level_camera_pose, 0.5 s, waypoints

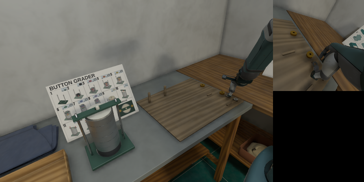R 497 550 777, -17 98 11, 53 0 85, 19, tips 17 24 106, 17 71 108, 6 44 75. Base. Camera 586, -6 51 86, 99 11 0
R624637444483598511553500585019t500500500i500500500m500500500 B500500500

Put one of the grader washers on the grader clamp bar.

R625643445483598511553500585013t500504499i500497499m500500498
